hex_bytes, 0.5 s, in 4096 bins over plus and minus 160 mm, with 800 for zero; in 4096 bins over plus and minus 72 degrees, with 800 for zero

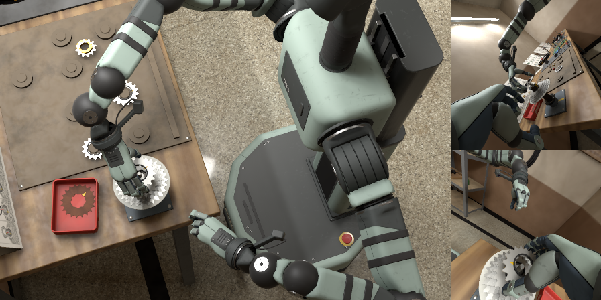R -165 1445 520, 32 94 10, 21 3 -98, 70, tips 13 -2 105, 17 81 105, 3 80 105, -11 76 102. L -25 1453 396, -38 88 29, 70 48 -53, 31, tips 13 -9 91, 13 -69 91, 5 -37 62, -8 -34 56. Base. Camera 2453, 1 93 37, 100 -1 0

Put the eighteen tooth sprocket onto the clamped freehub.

7DC80886380080080050E8008008008008008008008008008008008008008008008008008009ED800800800800800800800800800800800800800800800
